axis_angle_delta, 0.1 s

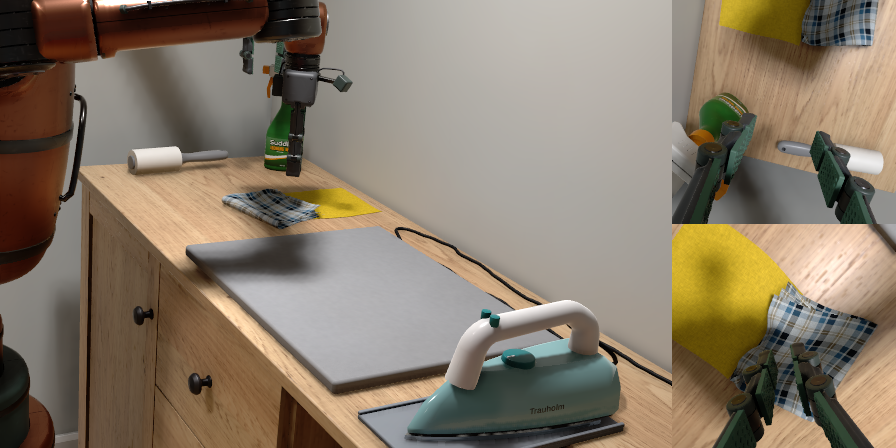R 642 -16 915, 0 0 -100, -53 -85 0, 18. L 662 181 1067, 0 0 -100, -100 -1 0, 58. Camera -244 -1626 1431, 50 81 -32, 86 -49 10

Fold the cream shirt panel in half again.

right position: -3.8 -2.7 -0.8; rotation: 0.10 -0.12 -0.99 13.2; gripper: 2.1
left position: 0.0 0.0 0.0
